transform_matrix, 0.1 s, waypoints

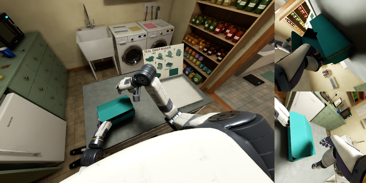R 448 -103 226, 15 -11 -98, 60 80 0, 83, tips 15 -2 125, 21 96 126, 4 96 125, -12 96 122, -28 96 106. L 420 95 113, 97 19 -14, -20 98 0, 0, tips 15 -40 123, 21 -52 124, 4 -52 124, -12 -50 120, -27 -52 109. Base. Head -23 53. Camera 118 -29 682, 56 -23 -80, -39 -92 0
right matrix: -0.786 0.599 0.152 0.448 0.588 0.801 -0.111 -0.103 -0.188 0.002 -0.982 0.226; gripper: 0.083; thumb: 0.015 -0.002 0.125; index: 0.021 0.096 0.126; middle: 0.004 0.096 0.125; ring: -0.012 0.096 0.122; little: -0.028 0.096 0.106
left matrix: -0.135 -0.196 0.971 0.420 -0.030 0.981 0.193 0.095 -0.990 -0.003 -0.139 0.113; gripper: 0.000; thumb: 0.015 -0.040 0.123; index: 0.021 -0.052 0.124; middle: 0.004 -0.052 0.124; ring: -0.012 -0.050 0.120; little: -0.027 -0.052 0.109
base: 0.000 0.000 0.000
head: -0.398 0.921

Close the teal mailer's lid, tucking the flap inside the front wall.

right matrix: -0.726 0.686 0.053 0.424 0.684 0.728 -0.048 -0.028 -0.072 0.001 -0.997 0.225; gripper: 0.084; thumb: 0.015 -0.003 0.125; little: -0.027 0.097 0.106
left matrix: -0.150 -0.193 0.970 0.421 -0.031 0.981 0.191 0.096 -0.988 -0.001 -0.153 0.111; thumb: 0.021 -0.070 0.108; index: 0.019 -0.031 0.112; middle: 0.004 -0.050 0.122; ring: -0.012 -0.047 0.119
head: -0.400 0.920
